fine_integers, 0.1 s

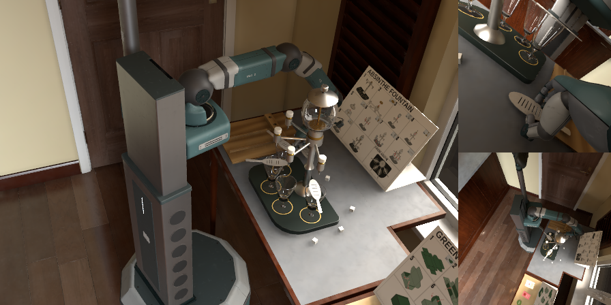R 526 -76 2, -3 -12 -99, -96 27 0, 18, tips 17 23 107, 18 67 108, 7 44 71. Base. Camera -677 -1142 1415, 45 58 -67, 81 -59 4
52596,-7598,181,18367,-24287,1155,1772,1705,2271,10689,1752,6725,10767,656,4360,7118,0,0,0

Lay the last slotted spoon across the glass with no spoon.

52609,-7596,1068,18363,-24289,1150,272,1742,2688,10590,1818,6310,10690,662,4359,6896,0,0,0
